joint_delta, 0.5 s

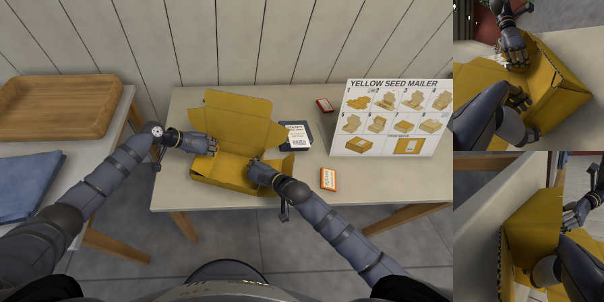R joints 1 30 -35 104 19 -28 -59, 502 -119 32, 78 -14 -61, 16 99 -1, 0, tips 16 44 121, 22 56 126, 5 53 125, -13 51 121, -28 50 110. L joints 31 28 -41 82 79 -57 -94, 557 85 61, 44 -20 -87, 24 97 -9, 42, tips 15 -16 124, 21 -76 126, 4 -71 125, -12 -69 122, -28 -90 109. Torso joints 765. Base. Head 0 55. Camera 119 0 686, 58 0 -82, 0 -100 0

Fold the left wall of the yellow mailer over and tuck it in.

R487490502479475535490501t504532480i497475487m500488493r501496498l500499500 L507495482476466505498482t501492499i500505499m500502499r500502500l500500500 T499 B500500500
